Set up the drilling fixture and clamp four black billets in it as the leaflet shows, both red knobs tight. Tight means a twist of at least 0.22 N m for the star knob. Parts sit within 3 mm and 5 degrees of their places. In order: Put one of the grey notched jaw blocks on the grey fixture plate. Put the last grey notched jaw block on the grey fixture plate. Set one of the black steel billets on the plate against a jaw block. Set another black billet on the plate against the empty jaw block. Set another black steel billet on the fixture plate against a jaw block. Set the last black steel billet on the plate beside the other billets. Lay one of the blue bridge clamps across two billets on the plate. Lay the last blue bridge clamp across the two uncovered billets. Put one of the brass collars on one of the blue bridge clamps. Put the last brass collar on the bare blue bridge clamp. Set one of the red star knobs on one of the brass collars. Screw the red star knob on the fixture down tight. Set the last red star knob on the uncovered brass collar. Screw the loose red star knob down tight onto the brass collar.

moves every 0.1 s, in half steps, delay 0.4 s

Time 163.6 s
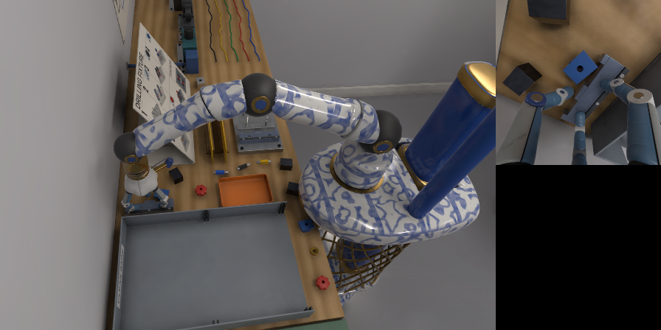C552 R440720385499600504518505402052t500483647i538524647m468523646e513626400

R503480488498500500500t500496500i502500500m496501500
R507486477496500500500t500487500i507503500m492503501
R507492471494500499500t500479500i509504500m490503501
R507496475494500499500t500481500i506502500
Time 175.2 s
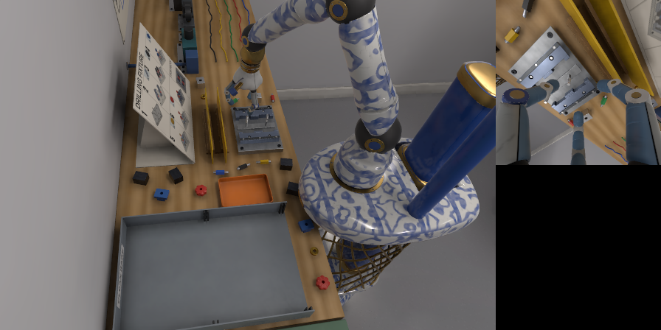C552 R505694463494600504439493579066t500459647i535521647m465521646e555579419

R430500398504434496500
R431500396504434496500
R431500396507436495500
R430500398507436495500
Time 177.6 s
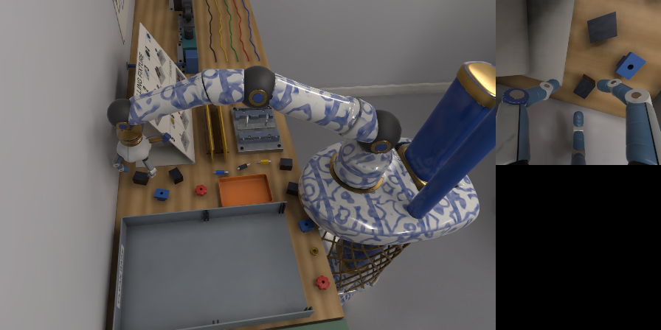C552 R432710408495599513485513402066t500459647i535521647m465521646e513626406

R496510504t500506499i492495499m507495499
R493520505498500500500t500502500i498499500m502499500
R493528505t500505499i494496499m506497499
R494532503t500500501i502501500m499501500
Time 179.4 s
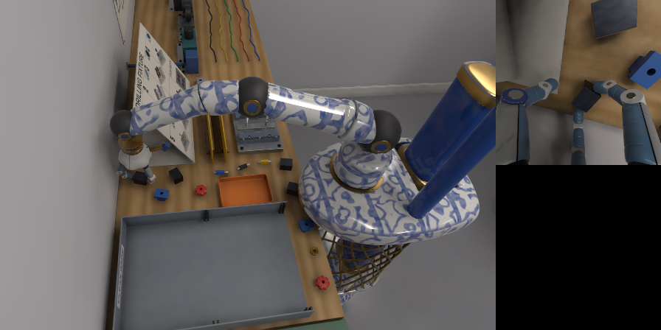C552 R431720409495599513485512402062t500447647i529516648m473515648e511633406

Ri492498501m507498501
Ri491498500m509498500
Rm510497499
hold
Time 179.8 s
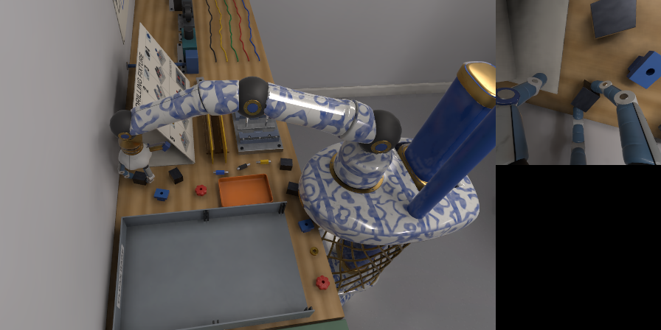C552 R431720409495599513485512402065t500439647i528515651m475514650e511633406

hold
R500498502
R502492500
R504484498502498498500
R507472493
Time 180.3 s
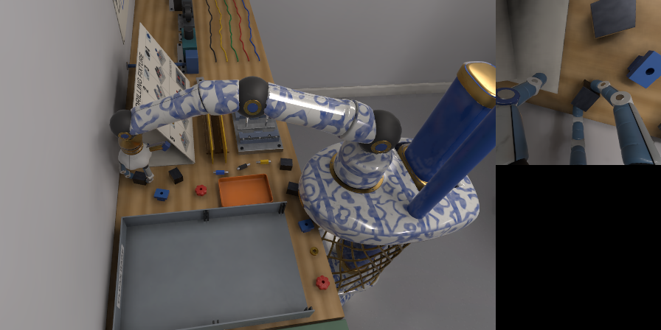C552 R430720409494599512485511402064t500439647i528515653m476513653e511633406

R516460484505494494500
R531450477507488491500
R545444471509484491500
R562444468509482489500
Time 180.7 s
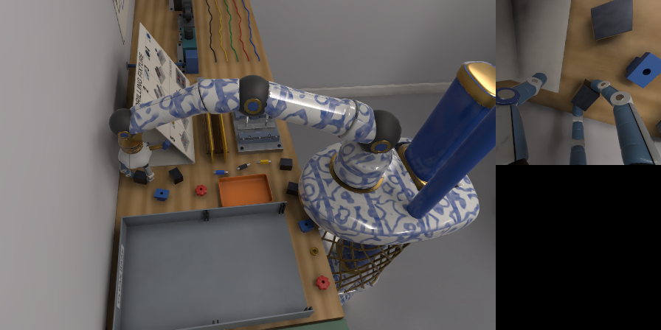C552 R431717408495599513486513402064t500439647i528515653m476512653e512631406

R578448470507482489500
R589452479505482490500
R599456498500486496500
R601464519496492500500
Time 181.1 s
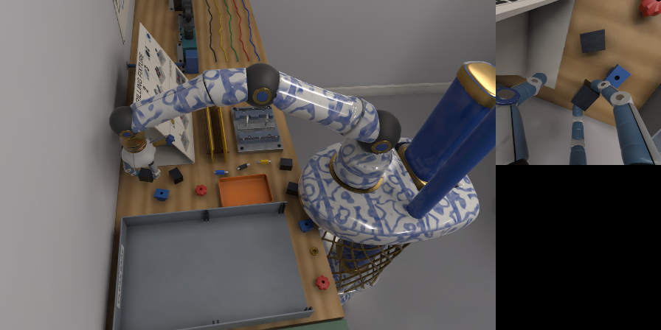C552 R441706403500598520498519402064t500439647i528515653m476512653e517617402

R598470541494500503500
R592476558489508507500
R587478574487512509500
R579480587489510509500
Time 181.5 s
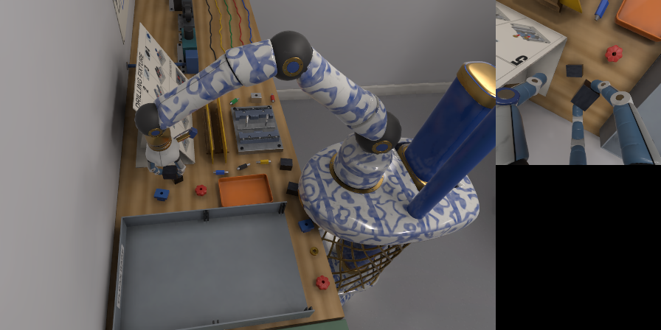C552 R462697402499598521509521403064t500439647i528515653m476512653e531595403

R570482596491506509500
R564482601493500509500
R555480604495490508500
R551480606499482506500
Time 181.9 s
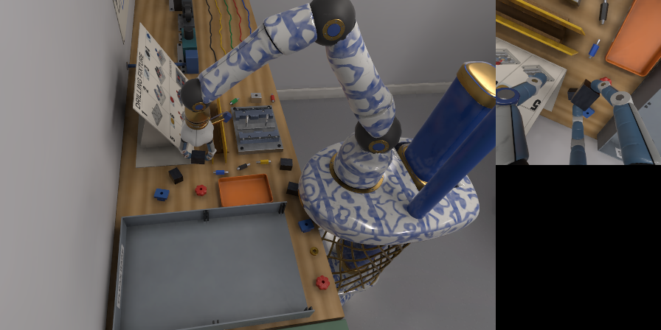C552 R480693417493599513501514401064t500439647i528515653m476512653e549581412

R543480609506474505500
R539482609508470503500
R537488603508474503500
R540498595508482505500
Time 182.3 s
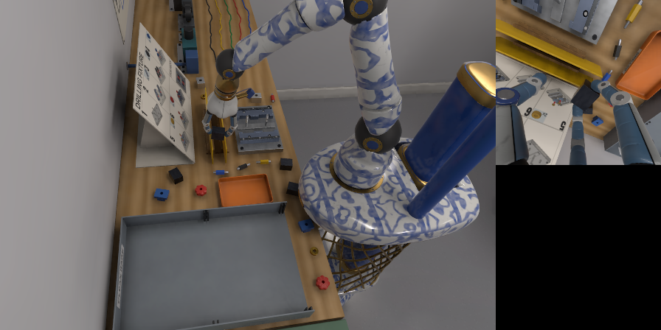C552 R492689440485598509507511401064t500439647i528515653m477512653e562576420

R544514581506492505500
R545528567506500505500
R543542549504506504500
R541552530502512504500
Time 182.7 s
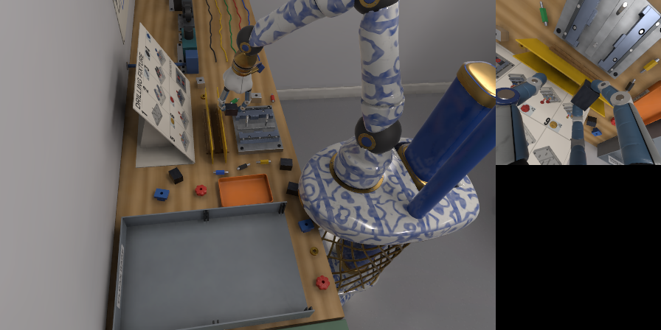C552 R500687463480597511525516405064t500439647i528515653m477512653e569575427

R534556518502514504500
R525552509500514504500
R516542504
R508530501500504500500
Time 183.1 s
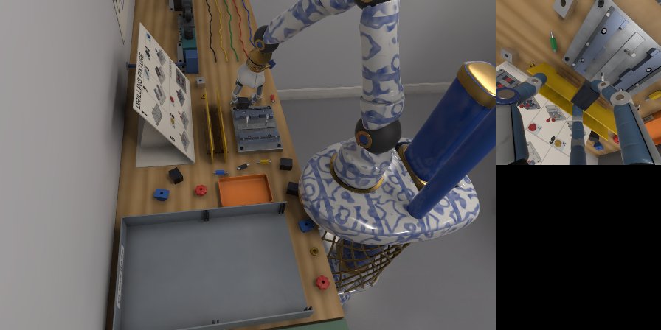C552 R509696475477596514521519404064t500439647i528515653m477512653e570577433

R502520498
R500510500
hold
hold
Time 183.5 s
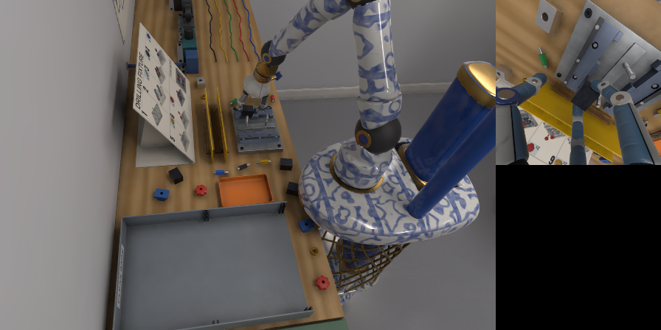C552 R513705477476596515514519403064t500439647i528515653m477512653e568580438

hold
R495504493508496497500
R489508487517492496500
R491506489
R498506496504498498500
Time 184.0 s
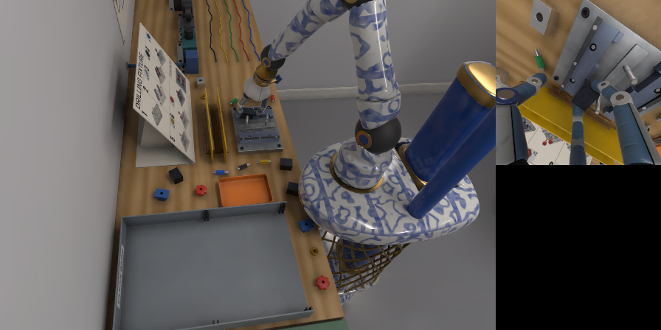C552 R513707477477596516514519403064t500439647i528515653m477512653e566581439

R504506502
R504504500
R502502502500500496500
R498504504501500492500
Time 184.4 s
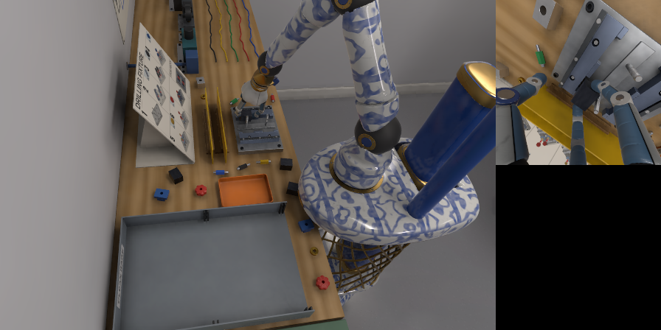C552 R511709475477595522518526405064t500439647i528515653m477512653e560581434

R492508501501502486500
R492510499504500482500
R492510501502500484500
R496508502499500490500
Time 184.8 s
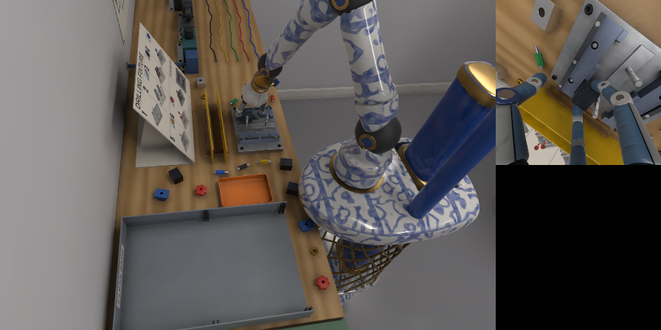C552 R512710476480595522519526405064t500439647i528515653m477512653e558582434

R498508500496500496500
R500506500496500498500
R500504500498500500500
hold
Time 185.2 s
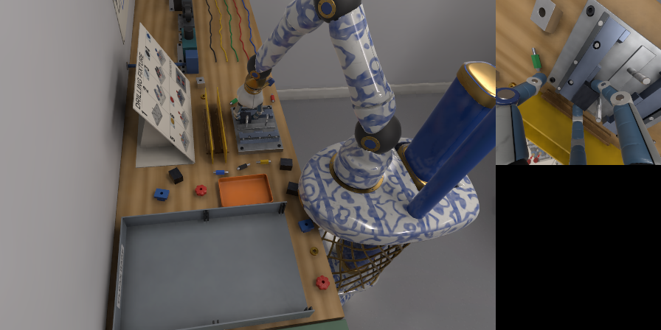C552 R510713476490597523521525405064t500439647i528516654m477512653e551585431

hold
hold
Ri504503499m494504499
Ri506504498m494505499
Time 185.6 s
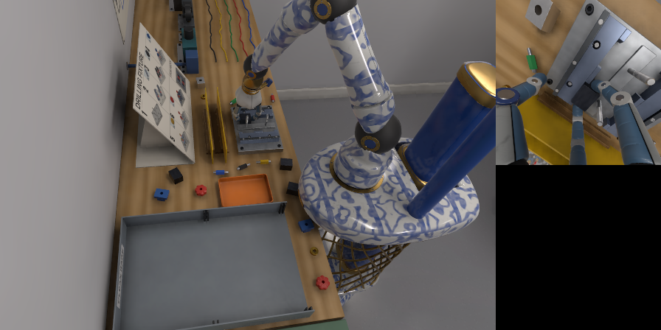C552 R510714476492597521522523405064t500439647i528516653m477512653e551586433

Ri506504498
R500500500i504503498m494504498
Ri501501498m494504498
Ri501501498m494504498
Ri500500498m497503498
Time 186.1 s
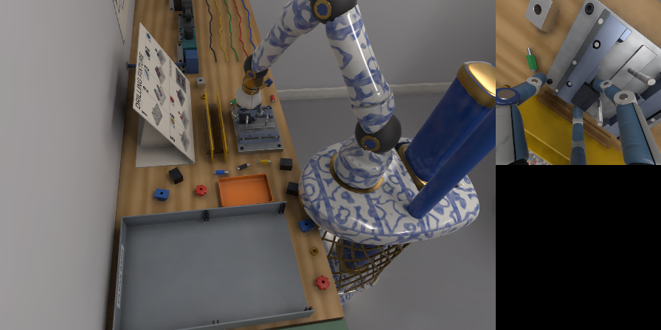C552 R510714476492597521521523405070t500439647i532518652m473515652e551586433

Ri500500498m499501498
Ri499500498m501500498
Ri499500498m501499498
hold
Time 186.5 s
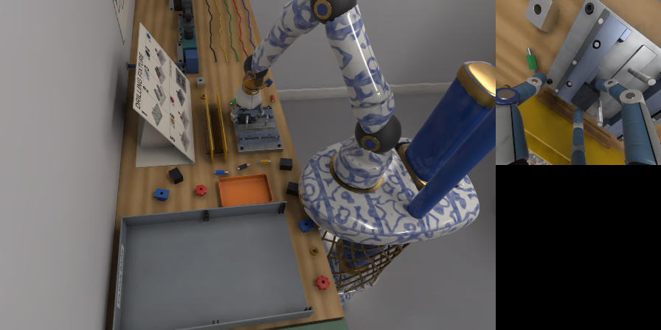C552 R510714476492597521521523405077t500439647i534519650m466519650e551586433

hold
R500496500
R500490500
R500480500
R500468498
R496454496498502500500
R493446489498504500500
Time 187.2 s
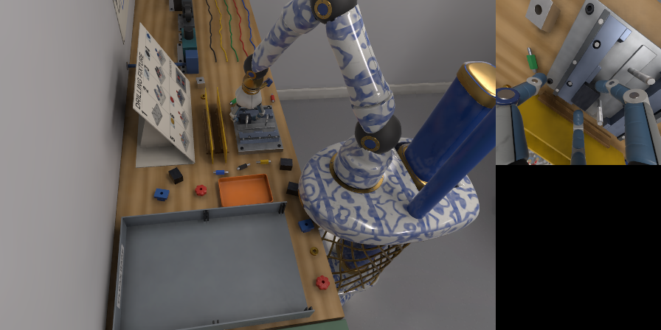C552 R510714476492597521521523405075t500439647i533519647m468519647e551586433

R483444474498506502500
R472446459498512502500
R462454442496518504500
R451464426494522503500
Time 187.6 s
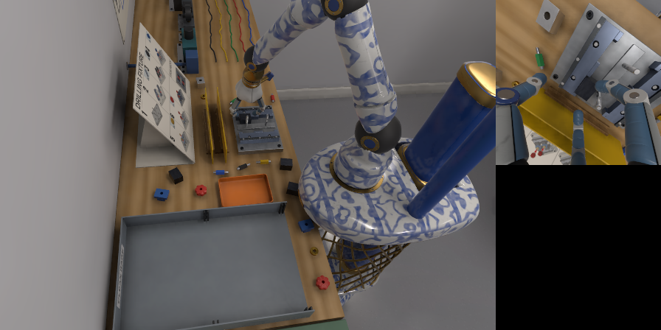C552 R510704474492597521520522405075t500439647i533519647m467519647e557581429

R441476413494526503500
R432486402493528505500
R431492396491530505500
R432494398491530505500
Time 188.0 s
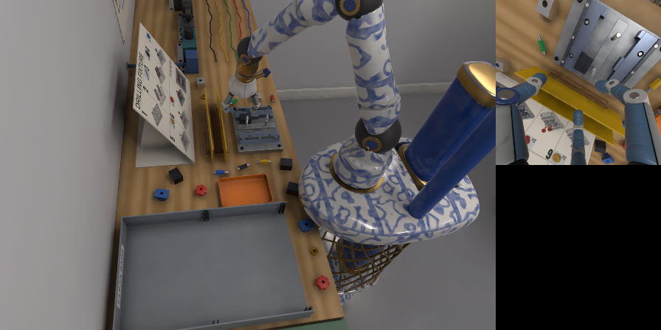C552 R503695464492598519510520403075t500439647i533519647m467519647e559578423

R436494405492528503500
R441494413494526503500
R453496429496522504500
R464496442496516504500
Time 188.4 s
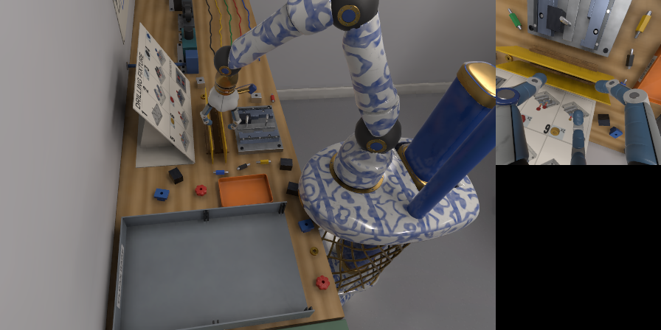C552 R487692440492598516484514402075t500439647i533519647m467519647e553579413

R476498461496510502500
R484498478498506502500
R493498491
R498500498
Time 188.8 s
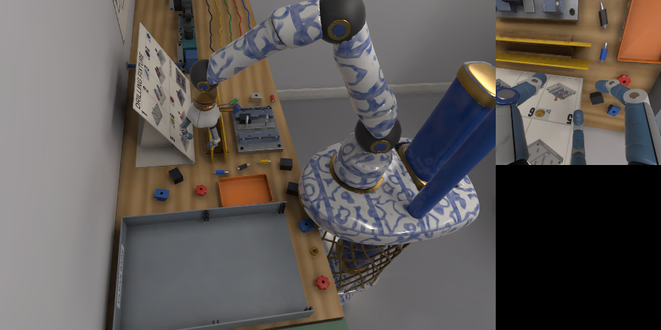C552 R478691424493599514469511406075t500439647i533519647m467519647e548581408

hold
R500500500
hold
B498497500
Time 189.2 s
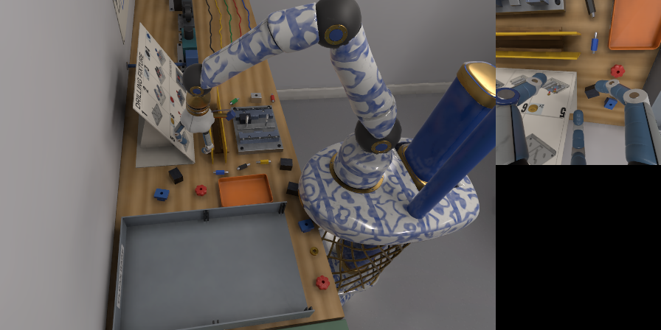C552 R475690420493599512465509407075t500439647i533519647m467519647e546582406

B493490500
B488483500
B484476500
B481471500
B477467500
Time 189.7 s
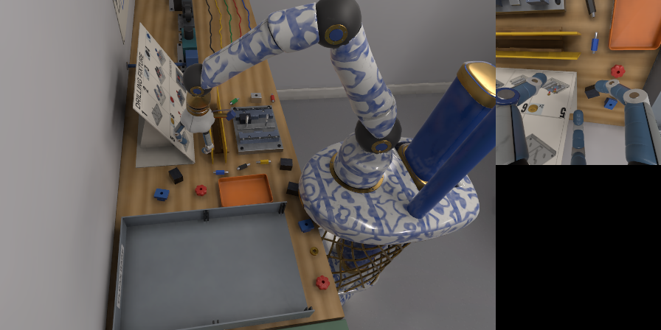C552 R475690421493599513465509407075t500439647i533519647m467519647e547582406

B475464500
B474462501
B474461501
B475463500
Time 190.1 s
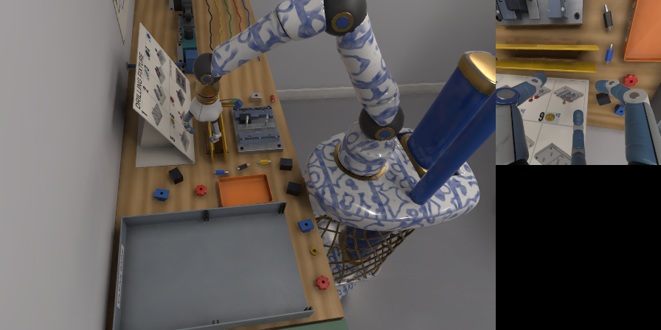C552 R482691435493599513465509407075t500439647i533519647m467519647e553582421

B477466500
B480471500
B484476500
B488482500
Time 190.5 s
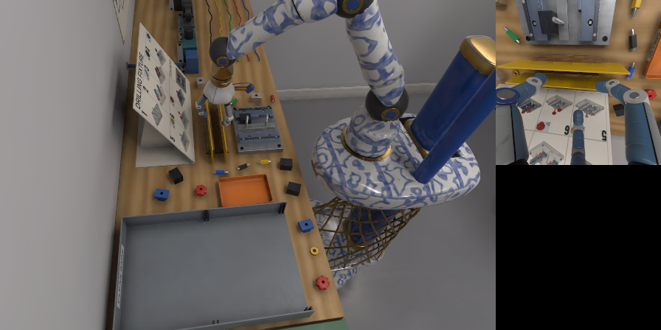C552 R489690452493599512465509407075t500439647i533519647m467519647e560582435

B493489500
hold
hold
R497500490500502500500
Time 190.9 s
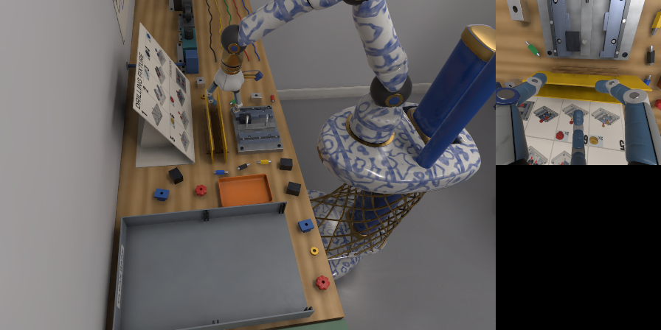C552 R495690466492599512465509407075t500439647i533519647m467519647e567582451

R494502483500504500500
R487504468498506500500
R481506450498510502500
R475508433498514502500
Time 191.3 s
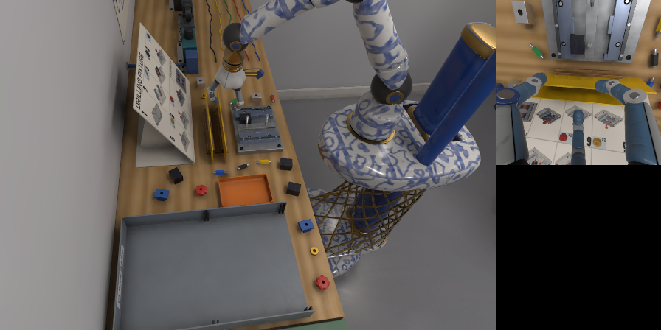C552 R495690466493599512465509407075t500439647i533519647m467519647e567582452

R470510418496516502500
R466512406494518503500
R463514397494520503500
R463512394496522502500
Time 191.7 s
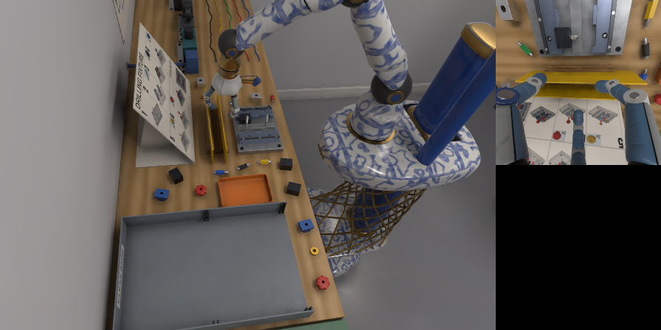C552 R492692455493599512458508410075t500439647i533519647m467519647e564585448

R461512393496522502500
R461514395494522503500
R460514401494520503500
R457514417494520503500
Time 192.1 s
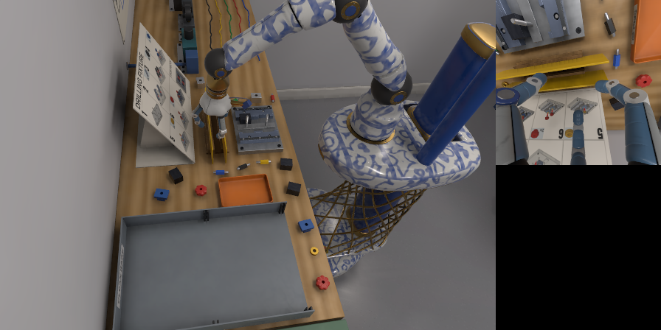C552 R484695433494599509444504417075t500439647i533519647m467519647e557591438

R449516434494520501500
R446522458494518501500
R448528478496516504500
R454532499496514504500
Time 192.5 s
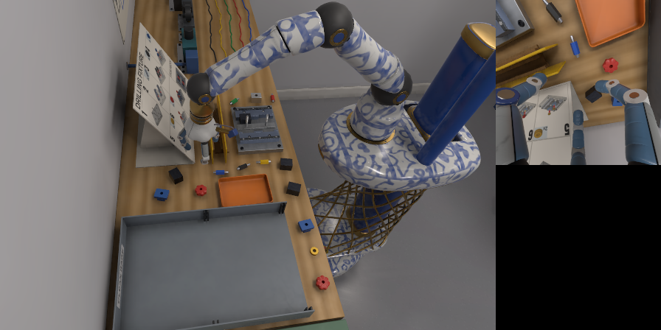C552 R477697414494600507433501426075t500439647i533519647m467519647e552599430

R461536512496512502500
R468534515
R481532510500504502500
R491524505500502502500
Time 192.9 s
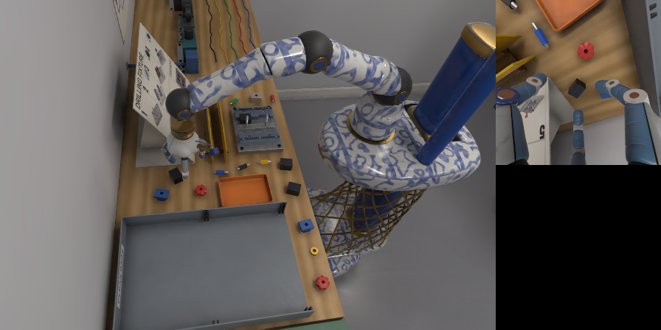C552 R465703405494600504422498437075t500439647i533519647m467519647e542616425

R498514504
hold
hold
R500500500
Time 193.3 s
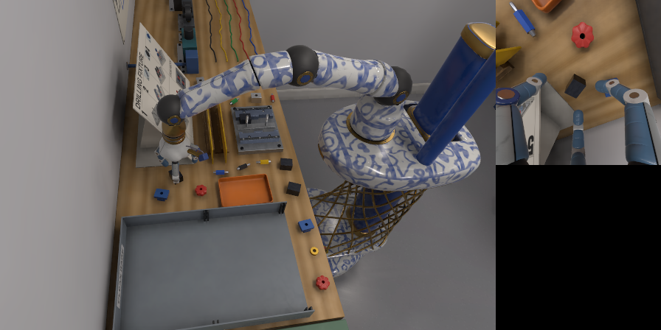C552 R460710407494600503420497440075t500439647i533519647m467519647e538624426

hold
hold
hold
R500498502
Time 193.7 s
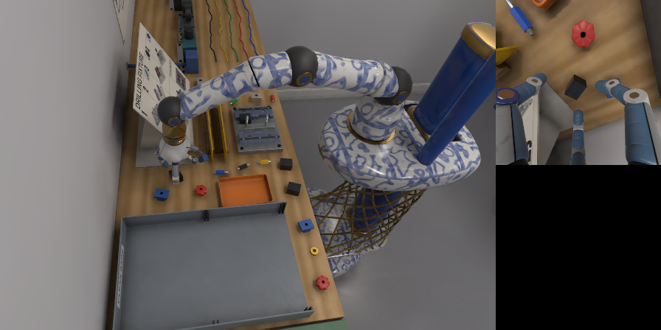C552 R460711407494600503420497440075t500439647i533519647m467519647e538624426

hold
R500500502
hold
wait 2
R501502506
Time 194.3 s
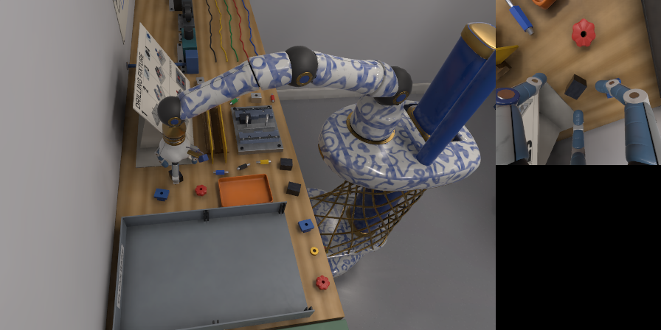C552 R460711408494600503420497440075t500439647i533519647m467519647e538624426

R501508512
R502518518
R502526518500502500500
R501532514
R501534508
R500526504
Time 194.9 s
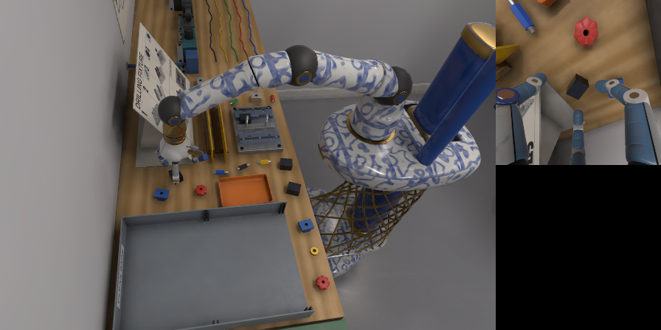C552 R460712409494600503420497440075t500439647i533519647m467519647e538624427

R500516502
hold
hold
hold
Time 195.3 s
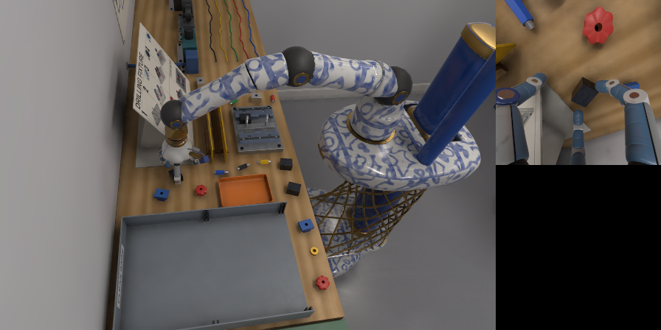C552 R460719412494600503420497441075t500439647i533519647m467519647e537626428

Ri494496502m506497502
R500500500
Ri494497502m506497502
Ri494497502m506496502
Ri494497502m506496502
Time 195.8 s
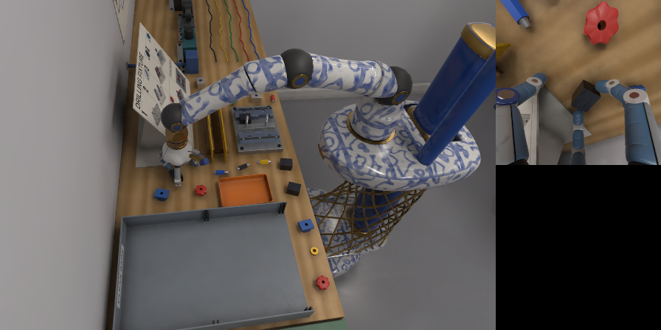C552 R460721412494600503420497441075t500439647i533519647m467519647e537627428

Ri493497501m507496500
Ri493498501m509496499
Ri491497500m511495498
Rm510496498
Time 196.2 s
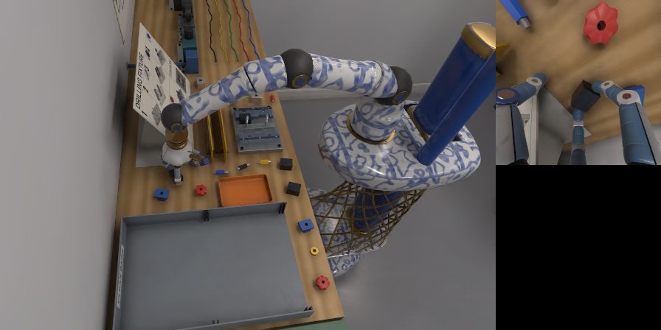C552 R460721412494600503420497441066t500439647i528516650m474515650e537627428

Ri490498499
Rm509498498
Ri490498498
hold
